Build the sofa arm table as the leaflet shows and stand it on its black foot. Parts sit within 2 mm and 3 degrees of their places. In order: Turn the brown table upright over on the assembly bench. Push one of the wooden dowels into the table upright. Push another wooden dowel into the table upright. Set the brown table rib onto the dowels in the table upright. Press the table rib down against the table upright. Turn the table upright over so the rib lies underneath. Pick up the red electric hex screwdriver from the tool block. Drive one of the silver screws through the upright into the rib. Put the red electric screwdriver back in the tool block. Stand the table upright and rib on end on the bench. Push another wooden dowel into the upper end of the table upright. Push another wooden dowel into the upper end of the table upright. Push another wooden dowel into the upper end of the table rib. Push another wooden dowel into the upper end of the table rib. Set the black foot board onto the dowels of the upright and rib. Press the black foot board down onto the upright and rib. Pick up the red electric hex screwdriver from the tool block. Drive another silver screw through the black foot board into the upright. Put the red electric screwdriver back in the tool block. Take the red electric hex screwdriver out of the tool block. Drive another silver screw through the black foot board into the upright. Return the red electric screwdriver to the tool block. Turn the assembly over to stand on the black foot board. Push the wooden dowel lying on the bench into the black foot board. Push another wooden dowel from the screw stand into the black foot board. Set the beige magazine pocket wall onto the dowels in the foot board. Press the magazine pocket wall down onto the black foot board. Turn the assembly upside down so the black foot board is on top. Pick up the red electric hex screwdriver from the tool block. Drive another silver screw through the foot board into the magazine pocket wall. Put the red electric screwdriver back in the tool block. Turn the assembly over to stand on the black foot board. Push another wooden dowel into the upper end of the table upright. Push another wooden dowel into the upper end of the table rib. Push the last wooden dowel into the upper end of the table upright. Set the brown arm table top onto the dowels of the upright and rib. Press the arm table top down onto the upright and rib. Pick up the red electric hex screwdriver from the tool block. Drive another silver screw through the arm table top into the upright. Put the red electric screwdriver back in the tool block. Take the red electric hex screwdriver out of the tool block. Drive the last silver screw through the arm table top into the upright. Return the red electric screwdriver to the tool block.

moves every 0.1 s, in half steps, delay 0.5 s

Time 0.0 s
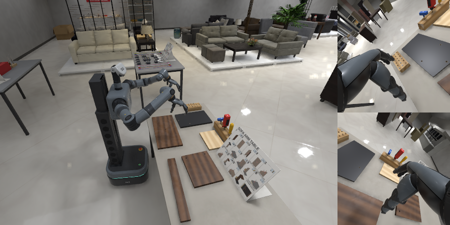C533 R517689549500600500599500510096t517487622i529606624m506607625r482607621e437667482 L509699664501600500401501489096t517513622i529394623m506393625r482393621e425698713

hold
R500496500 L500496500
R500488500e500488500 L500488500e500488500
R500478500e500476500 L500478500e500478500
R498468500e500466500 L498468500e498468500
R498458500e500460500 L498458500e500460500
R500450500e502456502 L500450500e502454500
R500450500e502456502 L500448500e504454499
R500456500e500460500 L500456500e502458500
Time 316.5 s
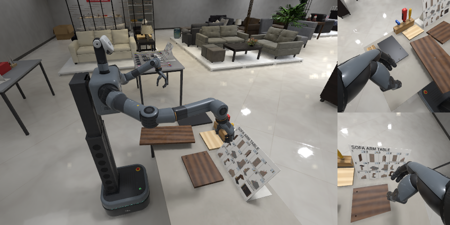C533 R575668451475591532588535468041t517520623i526576624m506579624r485579621e476618428 L478670627468586460408462491045t517484624i526423625m506422625r485422621e388655636

R436568544528520524500 L518584455471468531500
R436568544528520524500 L518582455471470531500
R435570546528520524500 L518582455473470533500
R435570546528520524500 L518582455473468533500
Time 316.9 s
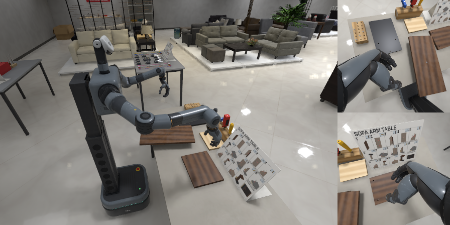C533 R561682462466577554574558465046t517515623i526577625m506578625r485578621e470623422 L483687616461564434425436482045t517484624i526423625m506422625r485422621e395661631

R436570544528520524500 L516584452473468533500
R436570544528520524500 L516582452473470533500
R433570545528520524500e478540499 L516584452473470533500
R433570545528520524500e475540501 L516584452475468534500
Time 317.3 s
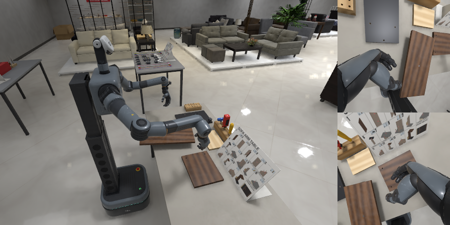C533 R544699474464554576554579470046t517515623i526577625m506578625r485578621e463631417 L488707604467534412452414485045t517484624i526423625m506422625r485422621e402669622

R433572545528520524500 L516584452475468534500
R433572545528520524500 L515584450475472530500
R436568544526518522500 L514572452486482519500
R436568544524518521500 L508560453496492509500e576466469
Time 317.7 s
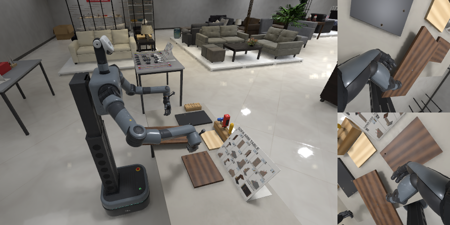C533 R530713484469530590533592481046t517515623i526577625m506578625r485578621e457640415 L492725594484505401478402498045t517484624i526423625m506422625r485422621e410673612

R438566544524518521500 L502534472501496504500e546474487
R437568548524518521500 L499514496e515490499
R449566551515512515500 Le502498502
R470560547507506508500
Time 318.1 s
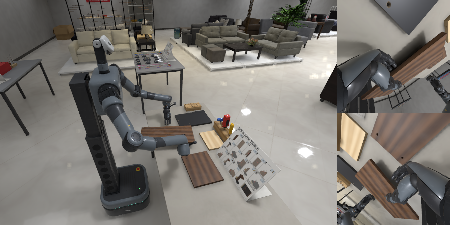C533 R517726494479508597516599495046t517515623i526577625m506578625r485578621e452648417 L496740584503486401497401513045t517484624i526423625m506422625r485422621e421672605

R490538531
R498516512
R500502500
hold
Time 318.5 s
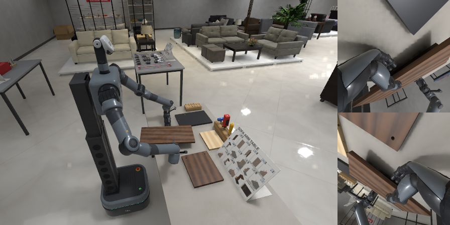C533 R504740504492488599500599513046t517515623i526578625m506578625r485578621e445661422 L497746578507486401499401514045t517484624i526423625m506422625r485422621e432667601

hold
hold
L500500500
R502500498
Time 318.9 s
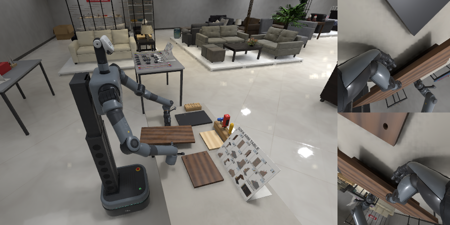C533 R502747509494486599499599514046t517515623i526578625m506578625r485578621e444668429 L497746579507486401499401514045t517484624i526423625m506422625r485422621e431667601

hold
hold
hold
R498500518 L503504484
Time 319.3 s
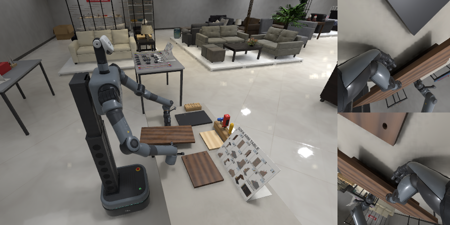C533 R502747509494486599499599514046t517515623i526578625m506578625r485578621e444667429 L497746579507486401499401514045t517484624i526423625m506422625r485422621e431667601

R499500535 L505504468
R498500540 L504502460
R496500540 L504500462
R496498540 L504500462
R499498536 L501502464
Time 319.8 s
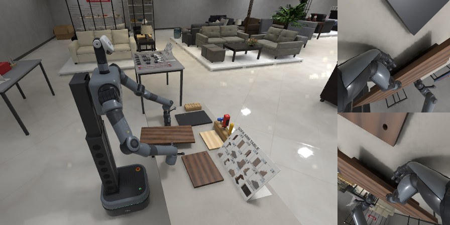C533 R502747509494486599499599514046t517515623i526578625m506578625r485578621e444667429 L497746579507486401499401514045t517484624i526423625m506422625r485422621e431667602

R499500522 L503500478
R499500506 L502500492
hold
Rt500503500i500497500m500497500r500497500 Lt500494500i500503500m500504500r500503500
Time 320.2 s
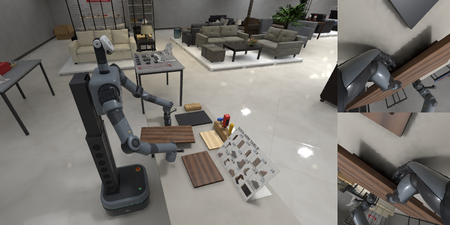C533 R501747517494486599499599514046t517515623i526578625m506578625r485578621e445669432 L498747571507486401499401514045t517484624i526423625m506422625r485422621e427671600

Rt500505500i500495500m500494500r500495500 Lt500492500i500505500m500506500r500505500
R500500500r500495500
Rt500504500i500495500m500494500r500494500 Lt500494500i500505500m500506500r500505500
Rt500504500i500495500m500494500r501494500 Lt500495500i500505500m500506500r500505500
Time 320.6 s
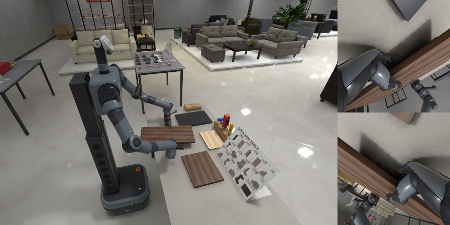C533 R501747522494486599499599514046t517515623i526578625m506578625r485578621e446670433 L499747566507486401499401514045t517484624i526423625m506422625r485422621e424673599

Ri500495500m500494500r501494500 Lt500495500i500505500m500506500r500505500
Rt500504500i500495500m500494500r501494500 Lt500495500i500505500m500506500r500505500
Rt500504500i500495500m500494500r501494500 Lt500495500i500505500m500506500r500505500
Rt500504500i500495500m500494500r501494500 Lt500495500i500505500m500506500r500505500
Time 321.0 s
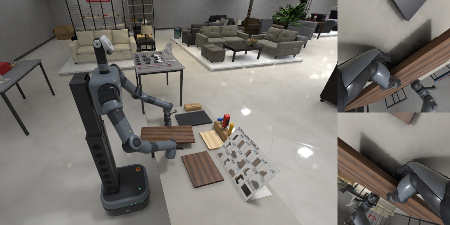C533 R501747522494486599499599514038t517519623i526573625m506573625r485574621e446670433 L499747566507486401499401514034t517477624i526427625m506427625r485426621e424673598

Rt500504500i500495500m500494500r501494500 Lt500500499i500505500m500506500r500505500
Rt500504500i500495500m500499499r501494500 Li500505500m500502499r500505500
Rt500505500i500495500r501494499 Li499505500m500501499r500505500
Rt500505500i500499500m500500499r500499499 Li499506500r500505500
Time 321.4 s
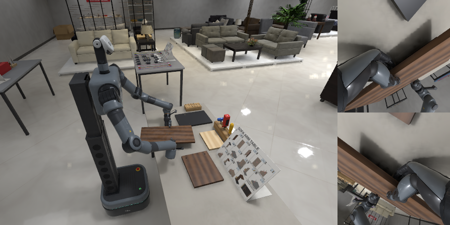C533 R501747522494486599499599514026t517523624i525567625m506566625r486566621e446670433 L499747566507486401499401514021t517471624i525433625m506435625r486432621e424673598

Rt500501500i500498500m500499500r500498499 Lt501490498i500505498m500505498r500505500
Rt502518494i499489496m500494498r500496498 Lt503471490i499514494m500510496r500504499
Rt504535484i498478490m500488495r501493497 Lt506456478i498523488m500515494r501507497
Rt507545474i498471485m500485493r501491497 Lt507453474i498526487m500515493r501509496
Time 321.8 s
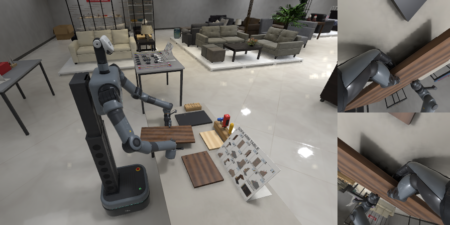C533 R501747522494486599499599514017t517528624i525562625m506562625r486560622e446670433 L499747566507486401499401514017t516472624i525439625m506439625r486438621e424673598

Li498526487m500516493
Rt507544474i498472486m500485493 L498500502498500500500t508454474r501508497
hold
hold
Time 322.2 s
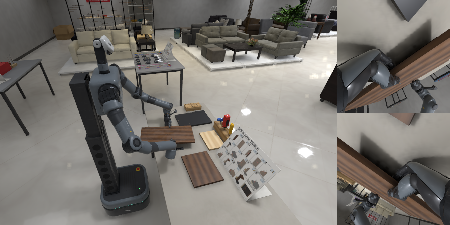C533 R501747522494486599499599514015t517530624i525561625m506562625r486560621e445670433 L499747566507486401499401514014t516470623i525440625m506440624r486440622e424673598

hold
hold
hold
hold
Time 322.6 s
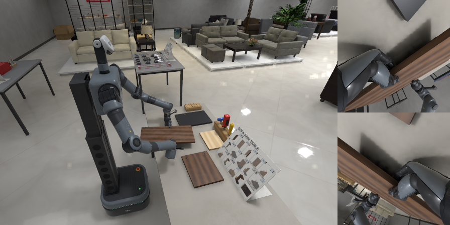C533 R501747522494486599499599514012t517532623i525560625m506560624r486560621e446669433 L499747566506486401499401514012t516469623i525441624m506440625r486441621e425673598

hold
R500486500 L498486502500500502500
R504468499501500504500e510480480 L500468502499500504500
R514442501501500513500 L510442502498498512500
R524420501501498523500 L518424502497498522500
R532418503500496531500r501489496 L524424503496496530500
R538424504500496537500 L526428501495496536500
R538432504500496539500 L526434503496496538500t510455474m500517491r501511496
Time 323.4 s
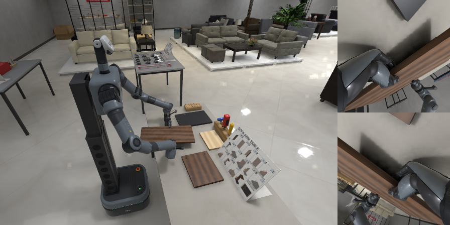C533 R501746522494487599499599513012t516532623i525560625m506561624r486560622e445669432 L498747566506487401500401513012t516469623i525441624m506440625r486440622e423674599

R536436503500498537500 L526436503496496538500
R530442504500498537500 L518446502494496538500
R526442503500496539500 L514448501494496538500
R522446503498496538500 L510452502494496538500
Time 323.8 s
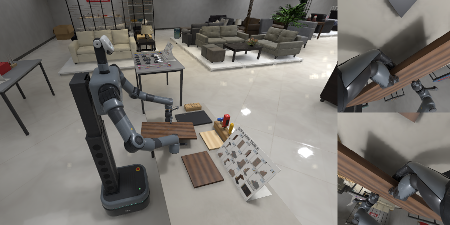C533 R506731522494488599481598511012t516532623i525560625m506561624r486561622e454659428 L503732567511487402517403515012t515468623i525441624m506440625r486439622e420673604

R518448502499498536500 L506456501494496538500
R512452502499498536500 L500460502495496536500
R508456502498498538500 L496462501495496536500
R502462502498498538500 L489468502494496538500
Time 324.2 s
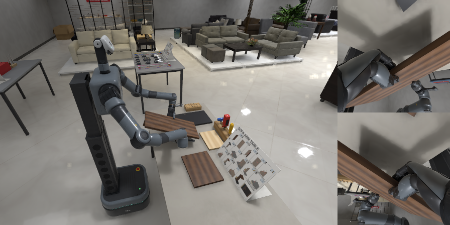C533 R513721523494489599458590508012t516532623i525560625m506561624r486561622e460656430 L508721567517488402539410518012t516468623i525441624m506440625r486439622e424670605

R498466502499498536500e518490520 L484472501494496538500
R492470500499498536500t509544475i498471486e517490518 L478476499494496538500e494494519
R485474501499498536500 L474480499493496535500e489490532
R482480500497498536500 L469486500493496535500e487490534
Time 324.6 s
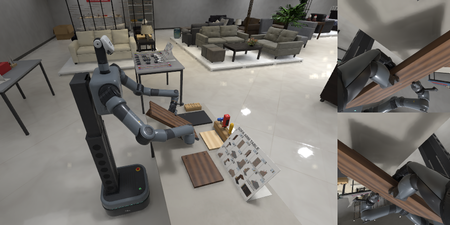C533 R516712523494491599435576503012t516532623i525560625m506561624r486561621e466652434 L510712567523489403562425523012t516468623i525441624m506440625r486440622e428667605

R477482501497498536500 L465490499492496537500e485490534
R473488501496498538500 L459494500492496537500e482490535
R471494500496498538500 L455498499492496537500e481490535
R469498500497498536500 L455504499491496535500e480494527
